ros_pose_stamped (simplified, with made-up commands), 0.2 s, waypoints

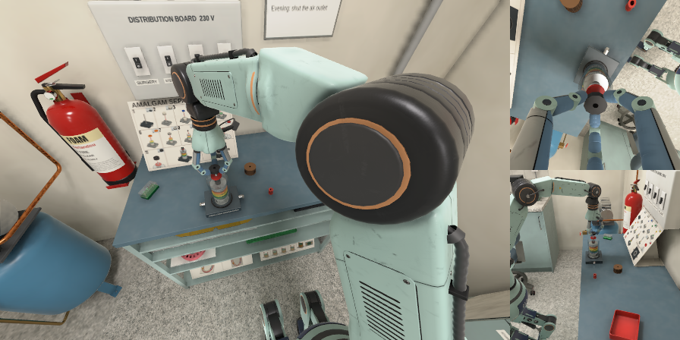R 454 243 195, 0 1 -100, -100 1 0, 30, tips 0 -22 146, 20 12 146, -22 12 146. Base. Head -11 46. Camera 60 194 573, 68 -14 -72, -20 -98 0
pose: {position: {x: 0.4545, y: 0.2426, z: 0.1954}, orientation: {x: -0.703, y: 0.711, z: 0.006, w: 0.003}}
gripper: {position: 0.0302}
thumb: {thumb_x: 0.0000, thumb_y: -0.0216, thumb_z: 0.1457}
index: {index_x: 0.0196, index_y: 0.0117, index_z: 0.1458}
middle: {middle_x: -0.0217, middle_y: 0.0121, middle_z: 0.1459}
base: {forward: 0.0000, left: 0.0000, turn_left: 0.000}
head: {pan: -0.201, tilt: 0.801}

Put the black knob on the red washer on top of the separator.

pose: {position: {x: 0.4542, y: 0.2421, z: 0.1905}, orientation: {x: -0.703, y: 0.711, z: 0.006, w: 0.003}}
gripper: {position: 0.0155}
thumb: {thumb_x: 0.0000, thumb_y: -0.0105, thumb_z: 0.1410}
index: {index_x: 0.0040, index_y: 0.0045, index_z: 0.1388}
middle: {middle_x: -0.0048, middle_y: 0.0039, middle_z: 0.1379}
head: {pan: -0.203, tilt: 0.800}
